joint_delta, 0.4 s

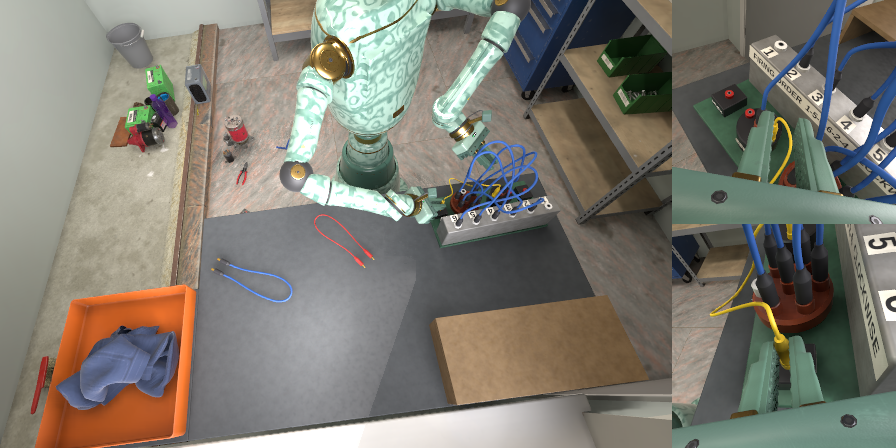R joints 56 60 -79 99 -69 32 -72, 483 -180 68, 33 77 -55, 92 -39 0, 11. L joints 115 -11 -130 98 -157 91 107, 530 -31 181, 85 11 -51, 13 -99 0, 18. Torso joints 393. Base. Camera 687 -752 1028, -37 27 -89, 70 71 -7

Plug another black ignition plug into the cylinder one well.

R496501504501505494500515 B500500500
